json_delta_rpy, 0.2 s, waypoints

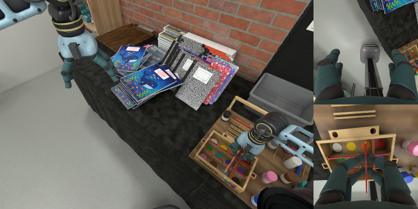R 288 -410 102, 1 1 -100, -85 -53 -1, 0, tips 19 -7 130, 19 7 131, -19 8 130, -19 -6 131. L 503 96 426, 0 0 -100, 0 -100 0, 112, tips 19 66 131, 19 -66 131, -19 -66 131, -19 66 131. Base. Camera 127 -18 718, 62 -13 -78, -21 -98 0

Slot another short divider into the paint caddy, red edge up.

{"right": {"position": {"x": -4.7, "y": 6.6, "z": -1.8}, "rotation": {"roll": 0.2, "pitch": 0.5, "yaw": 4.0}, "thumb": {"thumb_x": 0.0, "thumb_y": 18.3, "thumb_z": -10.4}, "index": {"index_x": 0.0, "index_y": -29.6, "index_z": -20.3}, "middle": {"middle_x": 0.0, "middle_y": -28.6, "middle_z": -19.2}, "ring": {"ring_x": 0.0, "ring_y": 27.7, "ring_z": -19.0}}, "left": {"position": {"x": 0.3, "y": -0.2, "z": -0.1}, "rotation": {"roll": -0.1, "pitch": -0.1, "yaw": 0.0}}, "base": {"forward": 0.0, "left": -0.1, "turn_left": 0.0}}
